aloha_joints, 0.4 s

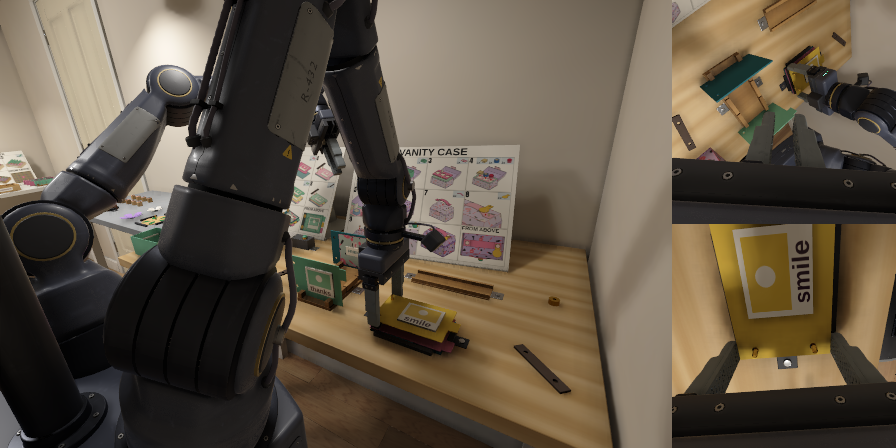R joints -26 31 -31 118 -8 34 96, 393 -209 32, 0 0 -100, -100 0 0, 89. L joints -12 54 11 44 12 96 -7, 547 -20 252, -33 -56 -76, -39 -66 65, 18. Torso joints 466. Base. Camera -58 -430 369, 77 54 -33, 55 -83 -7
[-0.209, 0.938, 0.200, 0.769, 0.204, 1.673, -0.124, 0.16, -0.454, 0.545, -0.534, 2.065, -0.146, 0.596, 1.677, 0.81, 0.466, 0.000, 0.000, 0.000]

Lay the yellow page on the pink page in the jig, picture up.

[-0.209, 0.937, 0.200, 0.769, 0.204, 1.673, -0.124, 0.16, -0.459, 0.549, -0.535, 2.071, -0.147, 0.585, 1.683, 0.75, 0.466, 0.000, 0.000, 0.000]
